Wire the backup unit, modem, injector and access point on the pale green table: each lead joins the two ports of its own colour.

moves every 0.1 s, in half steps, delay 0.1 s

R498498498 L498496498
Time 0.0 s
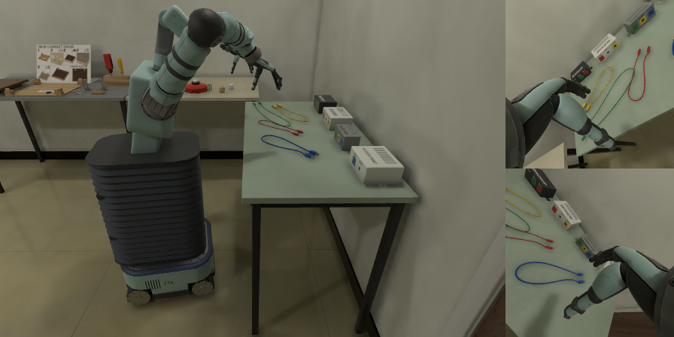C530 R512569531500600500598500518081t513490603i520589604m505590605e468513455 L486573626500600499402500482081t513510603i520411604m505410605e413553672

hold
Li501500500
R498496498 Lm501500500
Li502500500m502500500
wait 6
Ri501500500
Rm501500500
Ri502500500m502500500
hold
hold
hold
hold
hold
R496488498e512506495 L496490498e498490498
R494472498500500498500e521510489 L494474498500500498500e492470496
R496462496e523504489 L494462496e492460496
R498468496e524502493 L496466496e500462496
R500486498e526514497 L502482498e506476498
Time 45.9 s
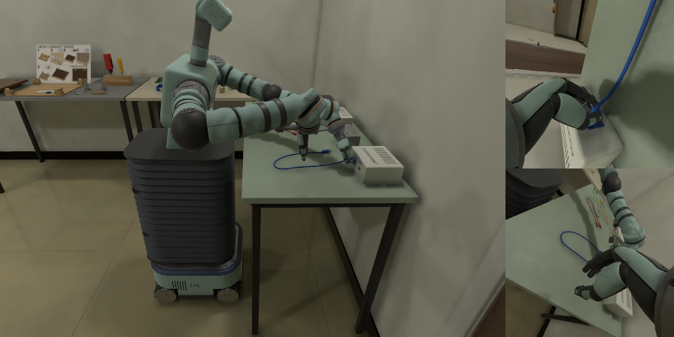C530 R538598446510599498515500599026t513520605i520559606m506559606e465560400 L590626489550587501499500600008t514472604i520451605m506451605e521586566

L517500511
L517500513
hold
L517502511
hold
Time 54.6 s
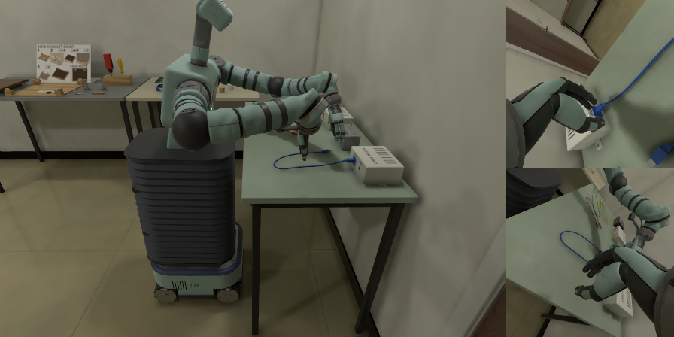C530 R539599446510600498515500599026t513520605i520559606m506559606e465559400 L579608504517599503481500598026t513480605i520441606m505441605e527581582

L508522568486478543500
L507530560488480539500
L502538544491486527500
L500540528493492516500
L499532516496496508500
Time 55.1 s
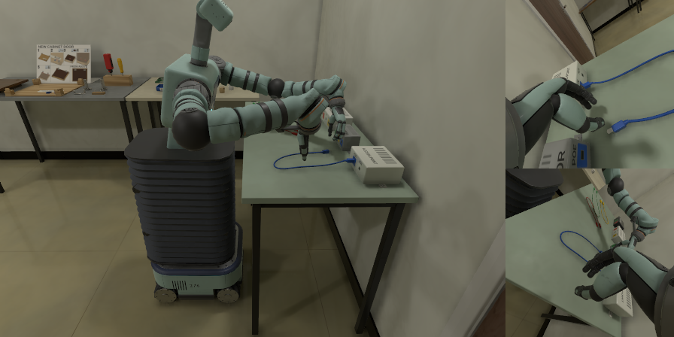C530 R539599446510600498515500599026t513520605i520559606m506559606e465559400 L581616520480598492463500593026t513480605i520441606m505441605e526586590

L498518504
hold
hold
hold
L492506502500504500500t500499500i500501499m500501500
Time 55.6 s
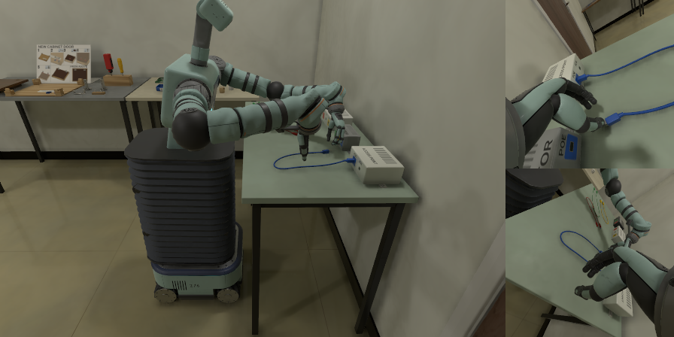C530 R539599446510600498515500599026t513520605i520559606m506559606e465559400 L581621521476597490461500592026t513480605i520441606m505441605e525588590

L488516503500510500500
L484528501500516500500i500501500
L480534499500518500500
L484530499500512500500
L492522500500506500500
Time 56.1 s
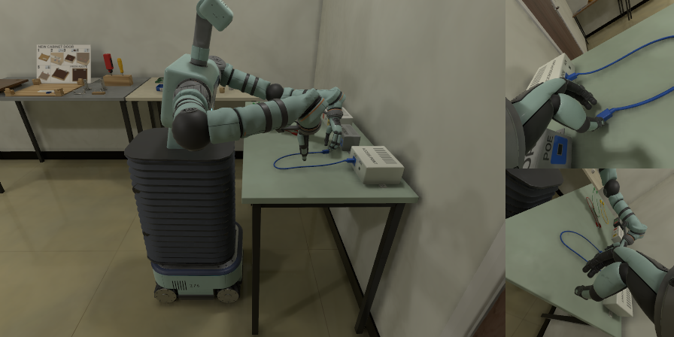C530 R539599446510600498515500599026t513520605i520559606m506559606e465559400 L578628521475597493471500596025t513479605i520442605m505442605e524591588

L496514502
L496508502
hold
hold
Lt500497500i500504500m500502500
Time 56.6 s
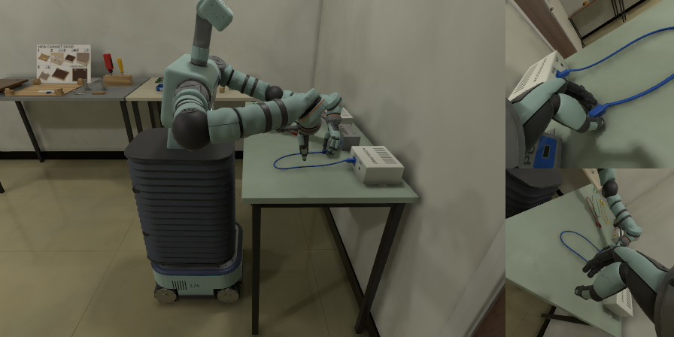C530 R539599446510600498515500599026t513520605i520559606m506559606e465559400 L577632521475597493474500597024t513479605i520443606m505442605e524593587

Lt500495500i500506500m500505500
Lt500495500i500506500
Lt500495500i500506500m500505500
Lt500495500i500506500m500505500
Lt500495500i500506500m500505500
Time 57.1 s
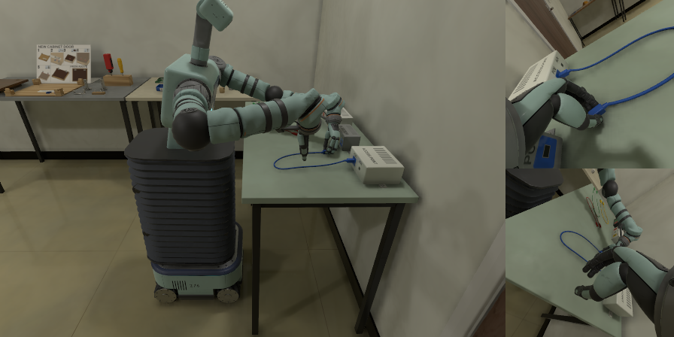C530 R539599446510600498515500599026t513520605i520559606m506559606e465559400 L577632521475597493474500597013t513474605i520449606m505448605e524593587

Lt500501500i500502499m500505500
Lt500498499i500503499m500501500
Lt500491498i499506498m500502499
Lt501484495i499508498m500504498
Lt502481493i498510496m500506496
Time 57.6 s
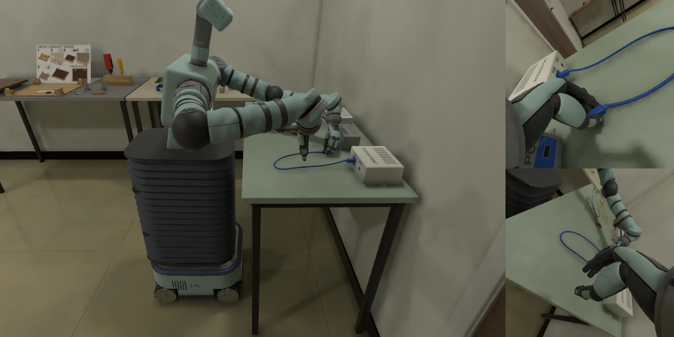C530 R539599446510600498515500599026t513520605i520559606m506559606e465559400 L577632521475597493474500597010t513473605i520452606m505451605e524593587

Lm499507496
Lt502482494i497511496m499508496
hold
hold
R495498514496496500500t500499500i500501500m499501500 L498486502
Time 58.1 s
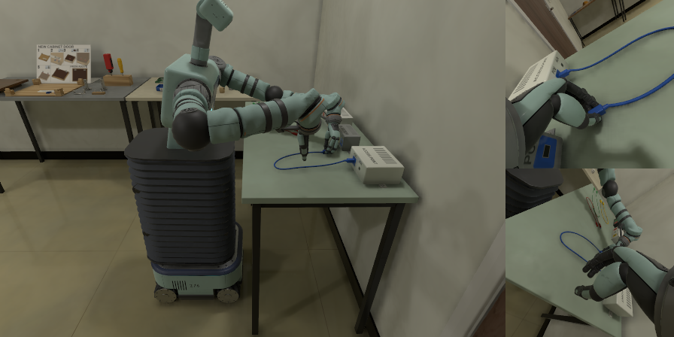C530 R539599446510600498515500599026t513520605i520559606m506559606e465559400 L577632521475597493474500597008t512472605i520452606m505451605e524593587

R494500532488492499500 L496472502
R493502560478484495500 L494452506502498500500
R493502587470474494500 L489436515504492500500
R492504605465468490500 L476438535512482503500
R492504615463464486500 L461448556519470509500
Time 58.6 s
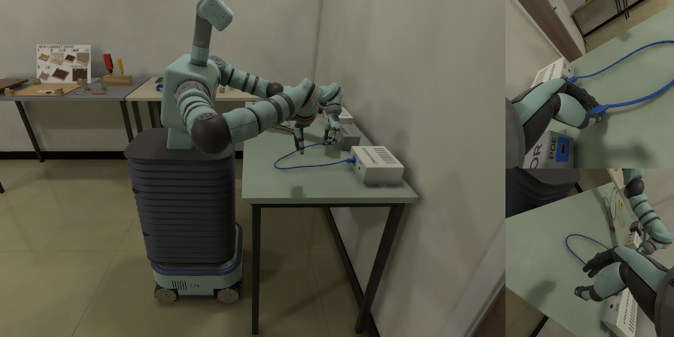C530 R538600461515597481500519598028t513519605i520560606m505560606e475563402 L576621523475597495469497595008t512472605i520452606m505451605e525590591

R491502617463462482500 L448464575523460513500
R491504617465462480500 L441478587527452517500e490472599
R488504615469462480500 L437486594529450520500
R488506613473460479500 L437488594527450525500
R488508613475460479500e593508615 L441488589524452527500
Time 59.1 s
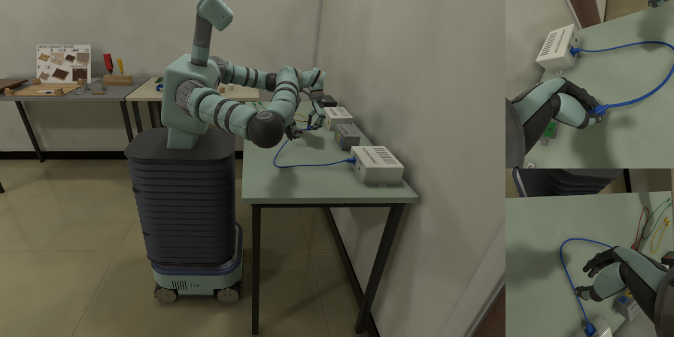C530 R537602492542582460473553580028t513519605i520560606m505560606e506568421 L561614545462592505436470571008t512472605i520452606m505451605e523584616

R488506611479460479500e577508618 L448488581519456525500
R490506611483458479500e559506617 L461492560513468519500t504482494m500507497
R490508609485458479500e545510616 L476492537509480514500
R488508607487456481500e532520612 L487494517
R490508605491456482500e520526605 L494496502502498502500
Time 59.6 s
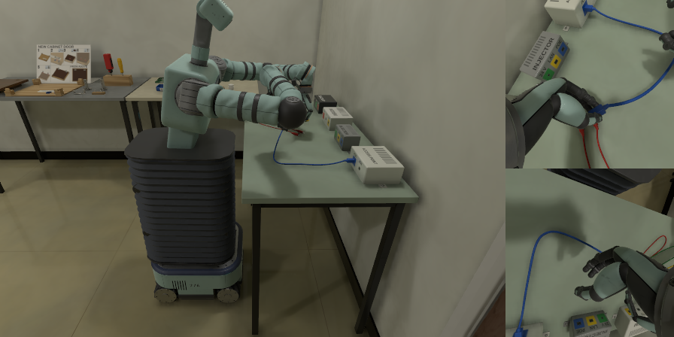C530 R535604523571562468459574553028t513519605i520560606m505560606e526568453 L550612562446584502425450544008t513472605i520452606m505451605e517574633

R492508605493456482500e509534598
R492508603495456482500e499542590
R491508595497460484500e490546577
R493506583499464486500e487546563
R495502558499474490500e488538541 L498498498
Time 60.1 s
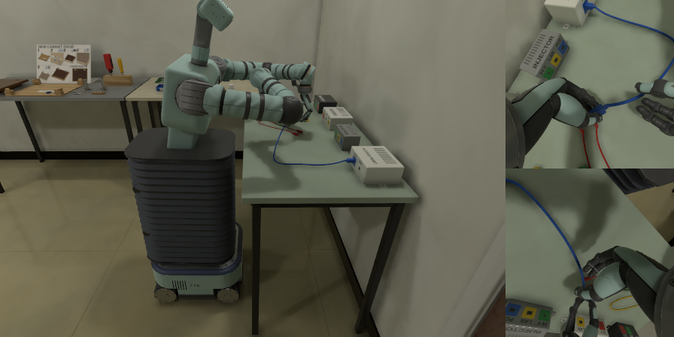C530 R534607552588547496456585530028t513519605i520560606m505560606e529576481 L550612562445584502425450544008t513472605i520452606m505451605e517574633

R498502534500484494500
R499500514502492498500
hold
hold
hold
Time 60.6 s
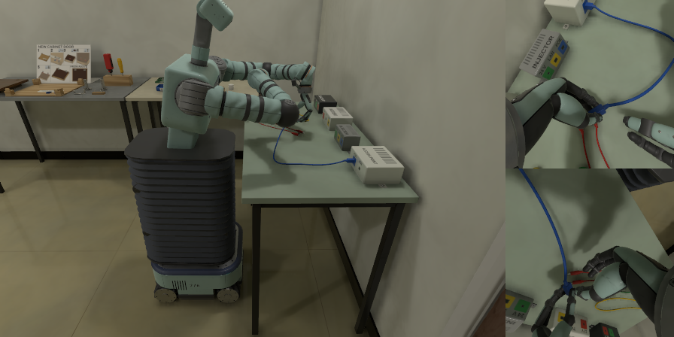C530 R534607560590544505456586526028t513519605i520560606m505560606e527580487 L550612562445584503425450544008t513472605i520452606m505451605e517574633

hold
R498496496
R500496494 L500496496
hold
hold
hold
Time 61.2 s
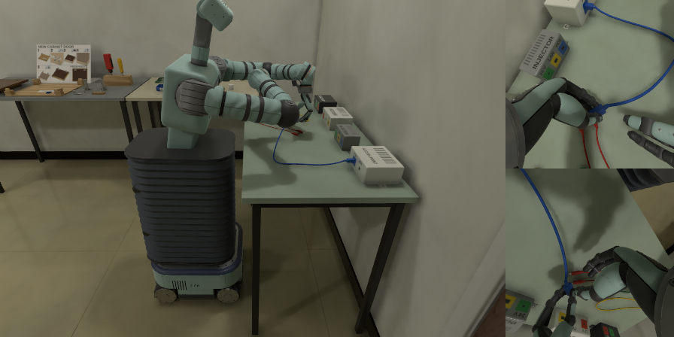C530 R534607559590544505456586526028t513519605i520560606m505560606e527581487 L550612561445584502425450544008t513472605i520452606m505451605e517574633

B500499500
B500492500
B501478501
L497496490 B501463502
B502453503
B502446503
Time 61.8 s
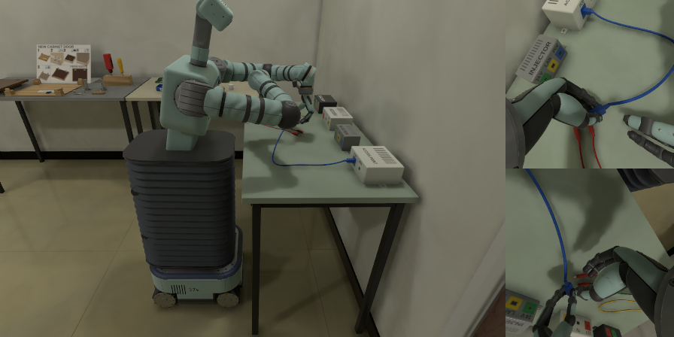C530 R535607552590544505456586525028t513519605i520560606m505560606e527581477 L550612554445584502425450544008t513472605i520452606m505451605e517574623

B502444503
Lt502482494m499506498 B501448502
B501457502
B501469502
B501484501
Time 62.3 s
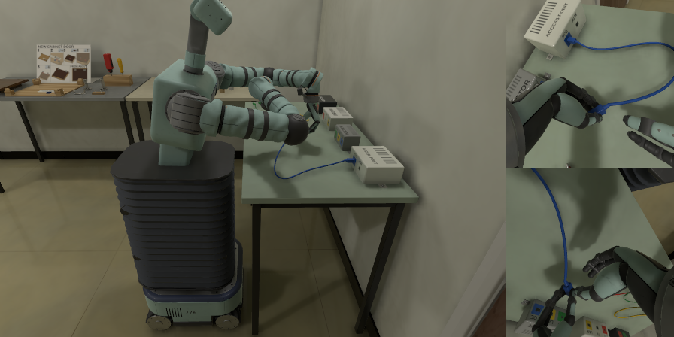C530 R535607522590544507456586526028t513519605i520560606m505560606e529581451 L551612525445584502425450542008t513472605i520452606m505451605e517574597

hold
hold
R496498504
hold
hold
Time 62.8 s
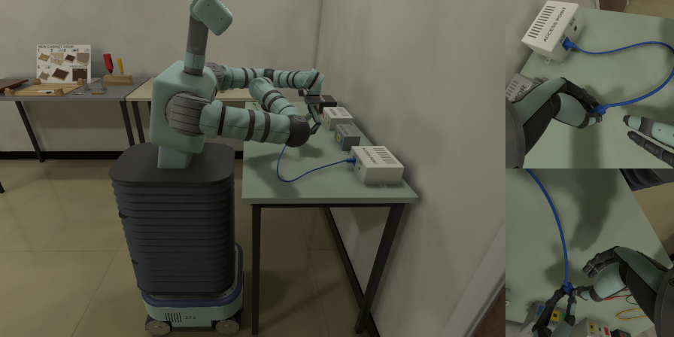C530 R536607520590544506456586525028t513519605i520560606m505560606e529581447 L551612523445584501425450543008t513472605i520452606m505451605e517574593

hold
hold
hold
hold
hold
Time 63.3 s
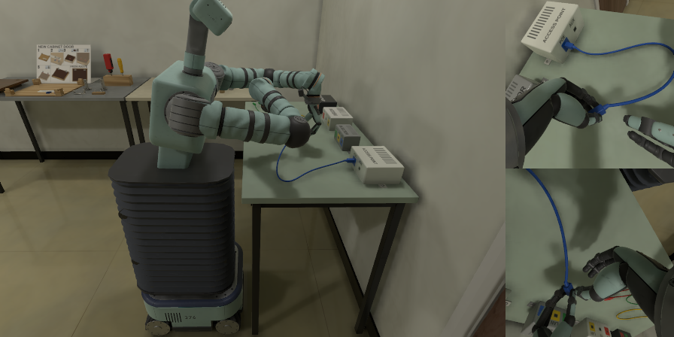C530 R536607520590544507456586525028t513519605i520560606m505560606e529581447 L551612522445584502425450543008t513472605i520452606m505451605e517574593

R504500498
R512504499500502500500
R522508503
R530512504498502498500
R532514502498504498500
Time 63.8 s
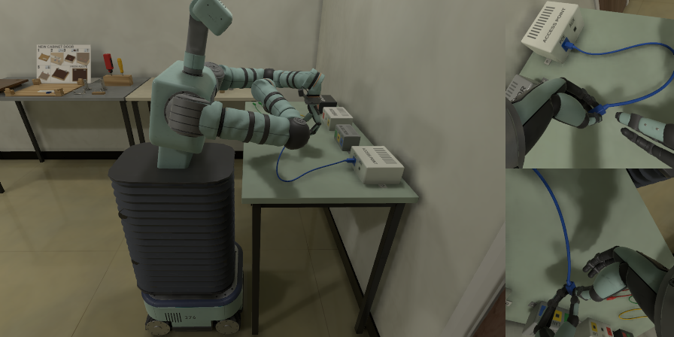C530 R539609520590544506456586525028t513519605i520560606m505560606e529582447 L551612522445584502425450543008t513472605i520452606m505451605e517574593

R528512500
R522510501
R518506499
R512504499
R506500500
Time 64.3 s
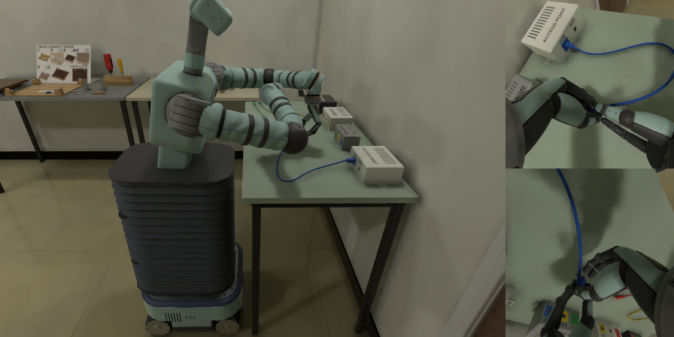C530 R547613521590544504457587525028t513519605i520560606m505560606e528586447 L551612522445584502425450543008t513472605i520452606m505451605e517574593

R502498498
hold
hold
Rt500504500i500496500m500496500
Rt500507500i500494500m500494500
Ri500494500
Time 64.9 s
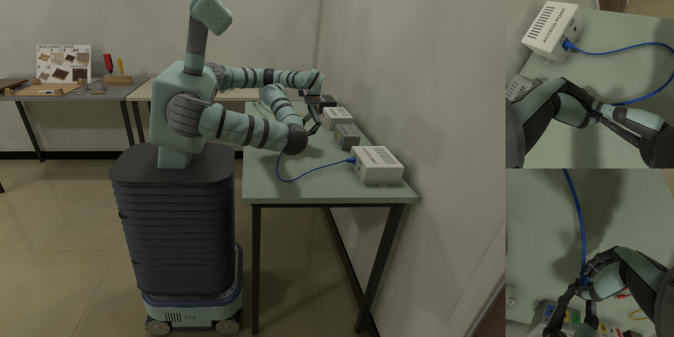C530 R548613521590544504457587525027t513519605i520559606m505559606e528587446 L551612522445584502425450543008t513472605i520452606m505451605e517574593

Rt500506500i500494500m500494500
Rt500506500i500494500m500494500
Rt500501500i500494500m500494500
Rt500500499i500493499m500494499
Rt500507498i499497499m500497498
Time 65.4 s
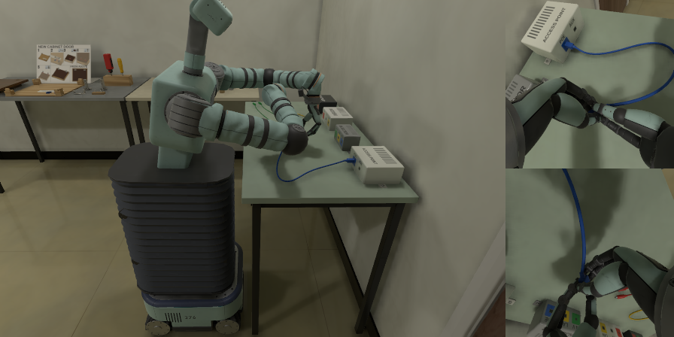C530 R548613521590544504457587525012t513526605i521551606m505551606e528586446 L551612522445584502425450543008t513472605i520452606m505451605e517574593

Rt501515496i499496498m500496497
Rt502521493i498494497m500494496
Rt502520493i498492497m500493496
Rm500492496
hold
hold
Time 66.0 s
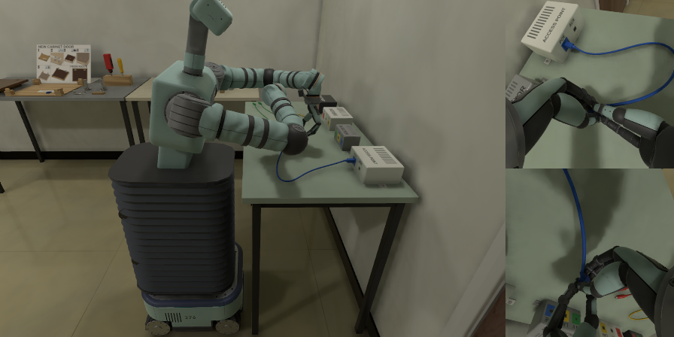C530 R548613521590544504457587525010t513528605i520550606m506550605e528586446 L551612522445584502425450543008t513472605i520452606m505451605e517574593

hold
hold
R496496498
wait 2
Lt501486495i499508497m500505497
Lt500495499i500503499m500502499
Lt500501500i500499500m500499500
R496496498 Lt500501500i499498500
Lt500501500i499498500m500498500
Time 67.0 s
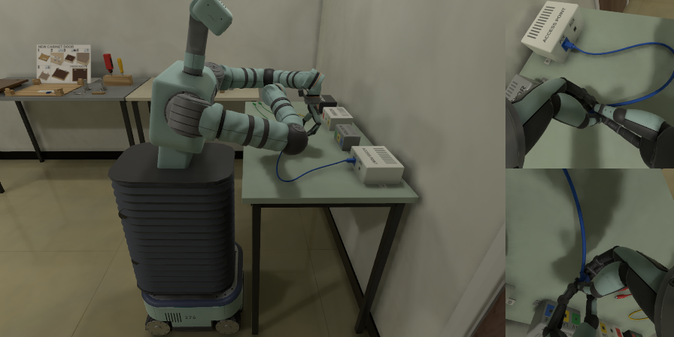C530 R548613521590544504457587525010t513528605i520550606m506550605e528586446 L551612522445584502425450543011t512474605i520451606m505450605e517574593

Lt500502500i499497500m500497500
Lt500504499i500493500m500494500
Lt500508499i500491499m500492500
Lt500506499
Lt500503500i500496499
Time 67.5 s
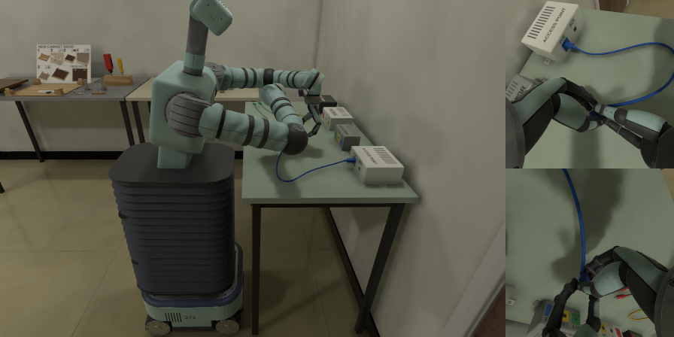C530 R548613521590544504457587525010t513528605i520550606m506550605e528586446 L551612522445584502425450543024t512479605i519443606m505443605e517574593

hold
Lt500499500
L498496498
L504488498
L510478497t500499500
L518464499
L524452507500504496500
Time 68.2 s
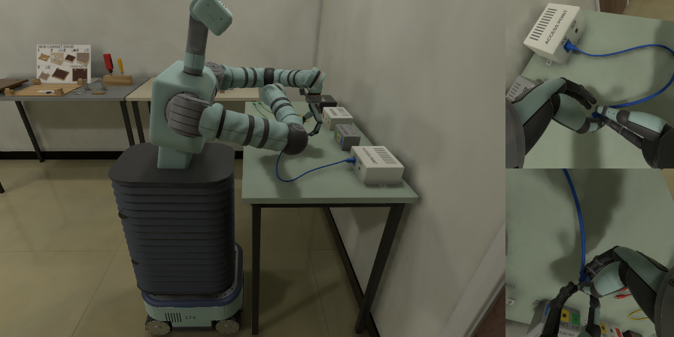C530 R548613521590544504457587525010t513528605i520550606m506550605e528586446 L553610522445584502425450543027t512481604i520441605m505441605e518573592

R502496500502504504500 L514456527499516490500
R506496504504510508500 L495468550501528484500
R513496511509520512500e495506514 L476480577499540476500
R521494515515528517500 L464490600494550470500
R529494516519532521500 L458494611492554468500e411530585
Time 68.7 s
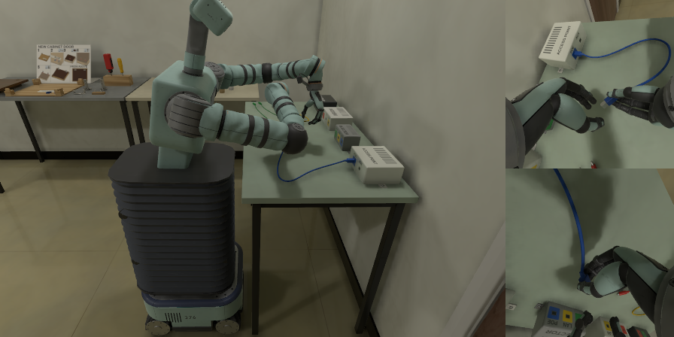C530 R550613522587549498455583532010t513528605i520550606m506550605e527586448 L554601534457590511429459558026t513480604i520441605m505441605e513569599

R533494518523536523500 L458494613490556468500e398530580
R533494516527538523500 L458494613488554469500e390522570
R533492514529538522500 L458494611486552471500e385518561
R533492514531538520500 L460496606484550473500e394518544
R535494514535538518500 L463496598485544477500e411520529
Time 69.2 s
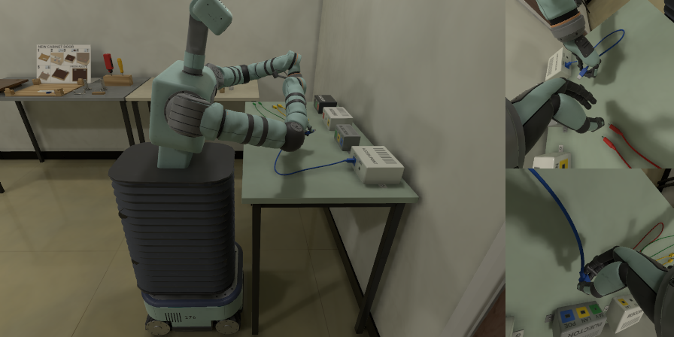C530 R558613527571569484455562565010t513528605i520550606m506550605e526587452 L545601565494599513459486590026t513480604i520441605m505441605e483575621

R535494514539538516500 L474496572487532485500
R533496512541538514500e499510488 L484498543492520492500
R535496510543538510500e501506480 L491498519
R535498510542536508500e497520482 L494498504500502500500
R535508508540532506500e491532488
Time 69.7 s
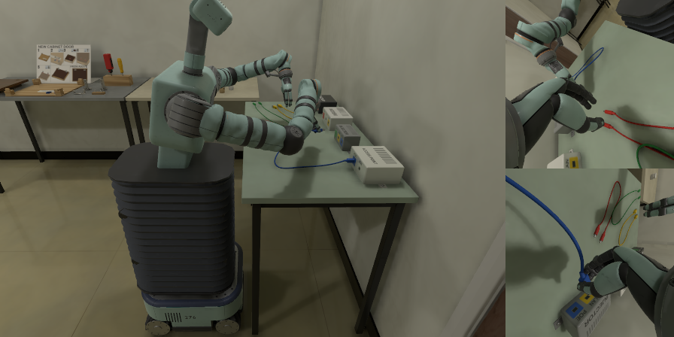C530 R568613531553584489478526594010t513528605i520550606m506550605e526589450 L540600582510599501483500599026t513480604i520441605m505441605e469579625

R535518508534526502500
R532526506522516499500 L498496498
R528532502510508497500
R520524499504504498500
R510514497
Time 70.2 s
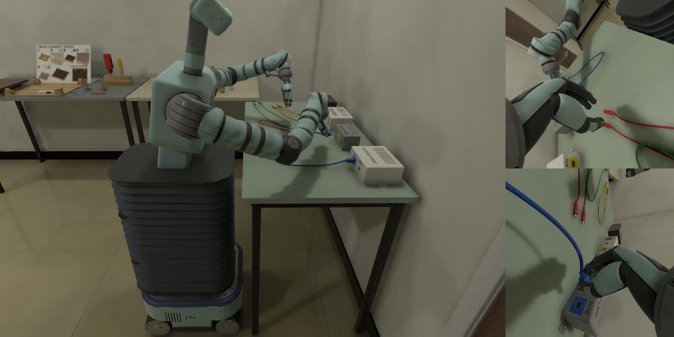C530 R578620534550587500498501600010t513528605i520550606m506550605e523596449 L539600582510599502483500599026t513480604i520441605m505441605e468579625

R502504498
hold
hold
R502500496502500500500
R508506494502498500500
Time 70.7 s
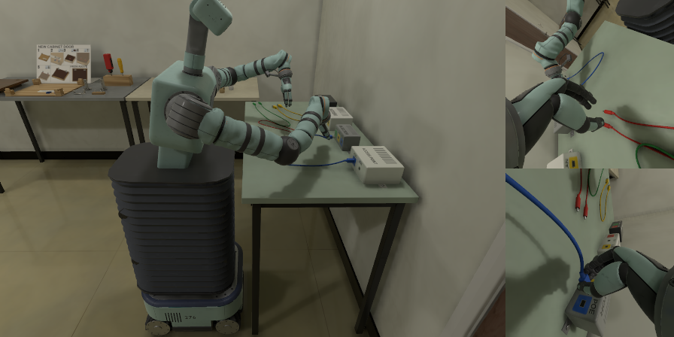C530 R579622534550587500499500600010t513528605i520550606m506550605e523597449 L539600582510599502483500599026t513480604i520441605m505441605e468579625

R513512489504498500500
R517516487506498500500
R515514489504498500500
R512508491502498500500
R510502493502498500500
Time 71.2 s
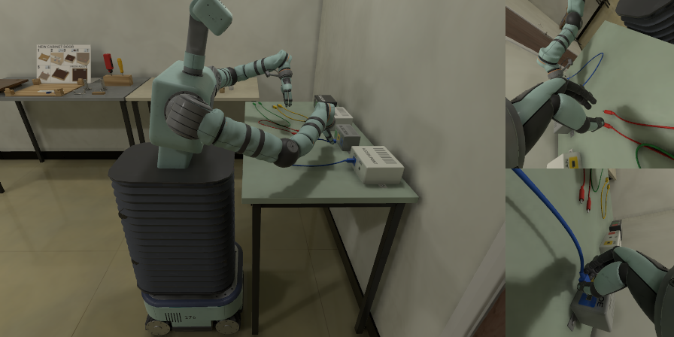C530 R584626532550587504497497600010t513528605i520550606m506550605e523598448 L540600582510599502483500599026t513480604i520441605m505441605e468579625

R510498497
R510498497
R510496497
R508494498
R506496498
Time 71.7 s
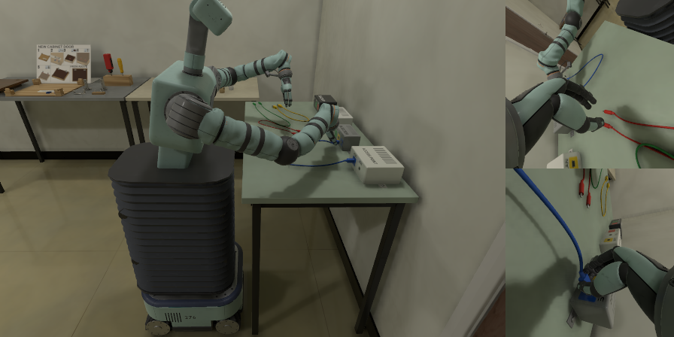C530 R587627532550587505496496600010t514528605i520551606m506550605e523597449 L539600582510599502483500599026t513480604i520441605m505441605e468579625

hold
Rt501517495m498492497
hold
hold
R502498494t502527487i498484494m499487494
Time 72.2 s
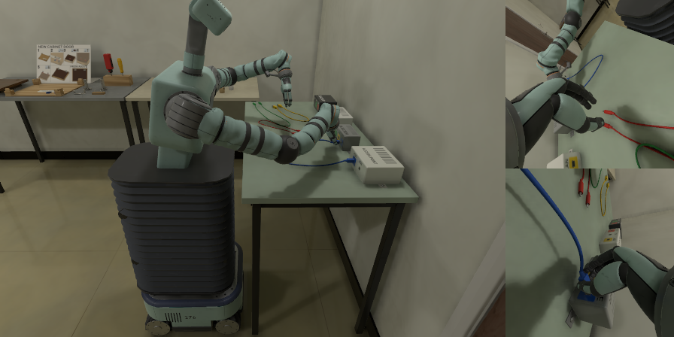C530 R587627532550587505496496600010t514528605i520551606m505550605e523597450 L539600582510599502483500599026t513480604i520441605m505441605e469579625

R504498492t505540475i496477489m500480489
R506498492t505542471i495476487m500478487
R508498492t505542471i493475487
R512498491t505541472m500477487
R515498489m500477486
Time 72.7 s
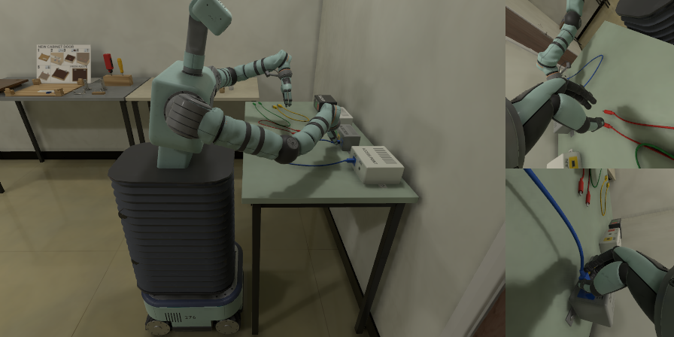C530 R588627531550587505496496600008t515530604i521551606m504550606e523596450 L539600582510599501483500599026t513480604i520441605m505441605e469579625

R519498487m499476486
R521500489
R519500489
R517500489t505542470m498476485
hold
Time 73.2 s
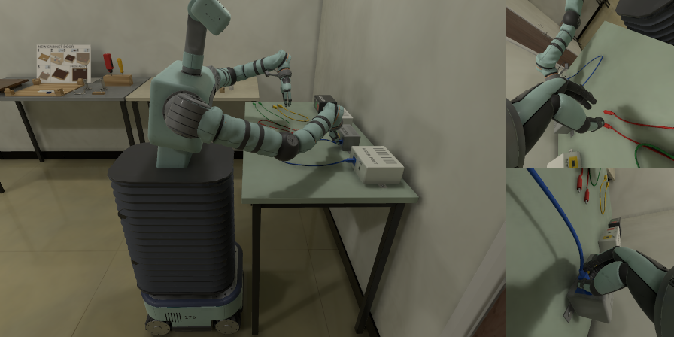C530 R590626531549587506495496600008t516531604i523551606m506551606e524595451 L539600582510599501483500599026t513480604i520441605m505441605e469579625

R515502489
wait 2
R513502489t503539473i493476488m497477486
R512502491t502534480i493479491m498480489
R508500492t501529485i494482493m498482491
R504500494t501526487i496483493m498484492
R500498496t500524489i495484494m500485493
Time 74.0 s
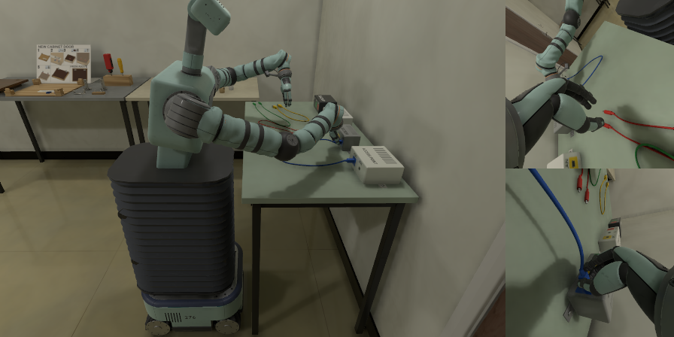C530 R590626531549587506495496600008t516531604i522552606m504552606e524595451 L539600582510599501483500599026t513480604i520441605m505441605e469579625

R500496496t501523490i497485495
R498496496t501522491i497486495m502486494
R496496496t501521491i497487495m502487494
Rt502521491
R498496496m499488494
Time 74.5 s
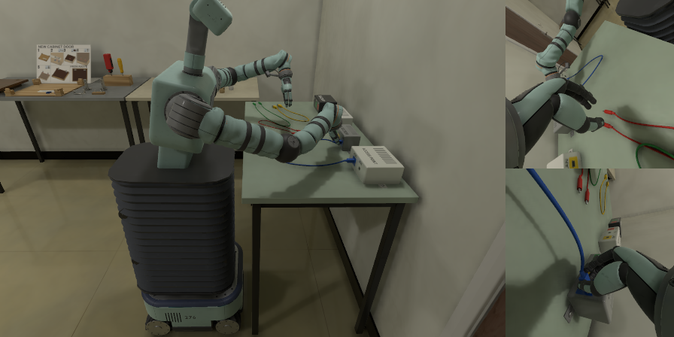C530 R590626531550587505496496600009t514530605i521551606m505551606e524596450 L540601582510599501483500599026t513480604i520441605m505441605e469579625

Rt502520492i498488496
hold
Rt502515494i499491497m500491496
Rt501505499i499497499m500497499
Rt500499500i499500500m501500500
Rt500499500i499501500m500501500
Rt500499500i500502500m500502500
Rt500498500i500502500m500502500
Rt500494499i500505499m500505499
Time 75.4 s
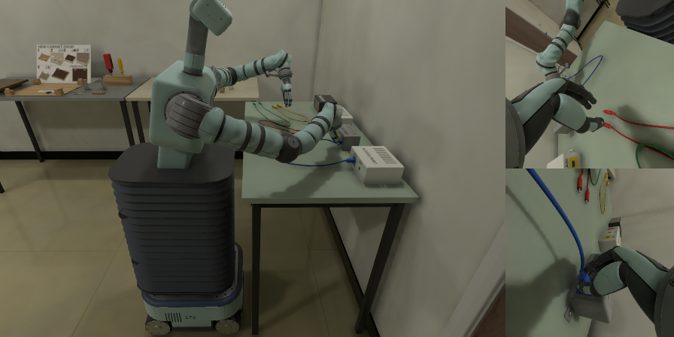C530 R590626531550587505497496600014t514527605i520554606m505554607e524596450 L539600582510599502483500599026t513480604i520441605m505441605e468579625

Rt499493500i500506499m500506499
Ri500504499m500504499
hold
R496494498
R492488498
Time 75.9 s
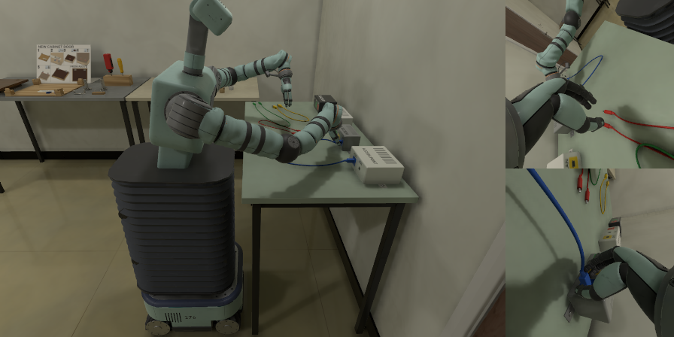C530 R590626531550587505497496600026t513521605i520559605m506559605e524596450 L539600582510599502483500599026t513480604i520441605m505441605e468579625

R486478497
R474456495
R462434496
R456422496e515472477
R454422499e521460477
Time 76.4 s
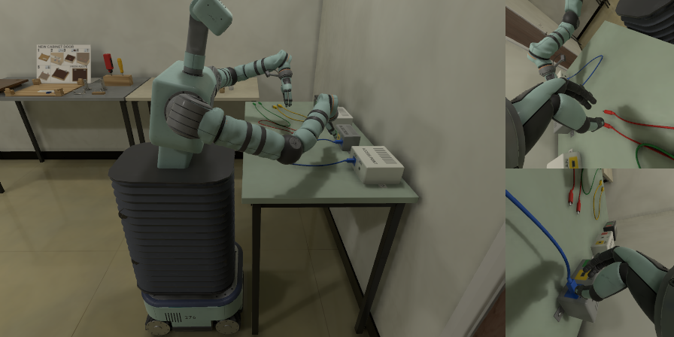C530 R583615530550586505497496600026t513520605i520559605m506559605e525595447 L540600582510599501483500599026t513480604i520441605m505441605e468579625

R464442498e515468485
R478464497
R490480499
hold
hold
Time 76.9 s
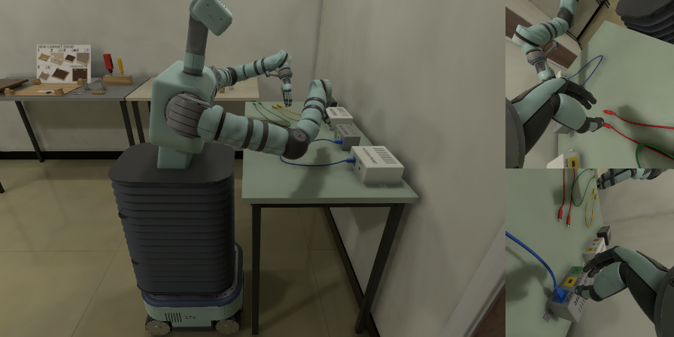C530 R577604530550587505497496600026t513520605i520559605m506559605e528588442 L540600582510599502483500599026t513480604i520441605m505441605e468579625

hold
B499503500
B495510500
R496496500 B490521499
B486533499
B482543499
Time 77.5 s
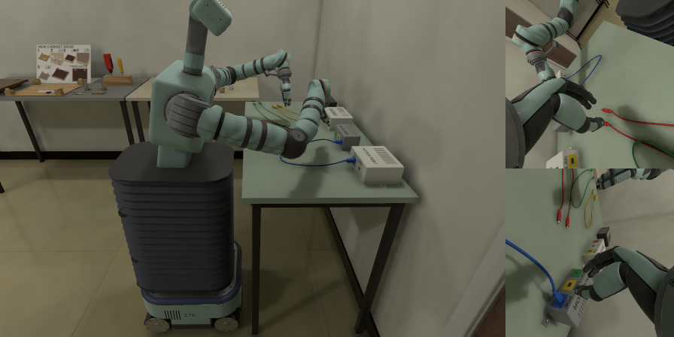C530 R575605534550587505497496600026t513520605i520559605m506559605e526588447 L538600585510599502483500599026t513480604i520441605m505441605e466579630

B478549499
B476554499
B475557499
B475557499
B476554499
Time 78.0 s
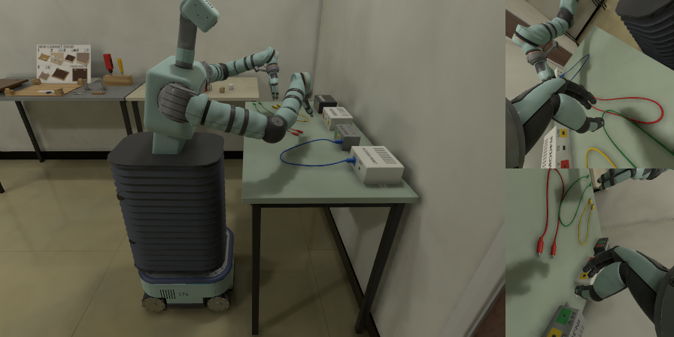C530 R562604562550587505497496600026t513520605i520559605m506559605e513588474 L525600613510599501484500599026t513480604i520441605m505441605e454579657

B478550499
B481543499
B485534500
B489524500
B494513500
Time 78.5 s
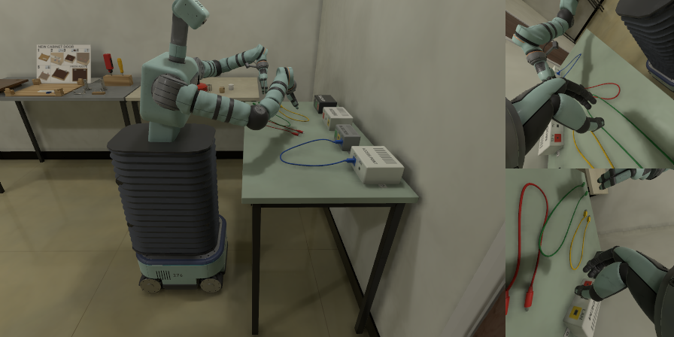C530 R551604587550587504497497600026t513520605i520559605m506559605e501588499 L514601639510599501484501599026t513480604i520441605m505441605e444579683

hold
hold
hold
hold
hold
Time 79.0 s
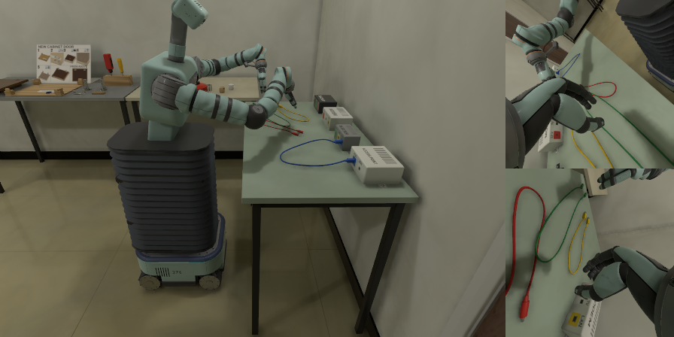C530 R550605589550587505497496600026t513520605i520559605m506559605e500588502 L513600641510599502484500599026t513480604i520441605m505441605e442579686

hold
hold
hold
hold
hold
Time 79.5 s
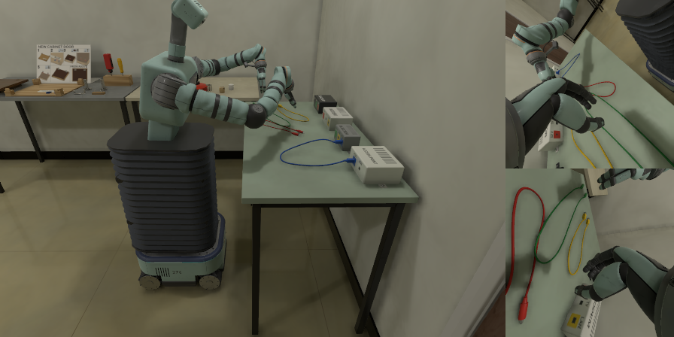C530 R549604590550587505497496600026t513520605i520559605m506559605e500588502 L512600642510599501484500599026t513480604i520441605m505441605e442579686

R493496486 L495502490500508500500i500501500m501501500
R488496469500502502500 L497510476502518502500t500495499m500502499
R483494441500502506500 L497520454504532504500t500498500m500502500
R477494417499502510500 L497530438506544504500t500497500
R472494401499504510500 L496536426506552504500t501493498i500504499m500504499
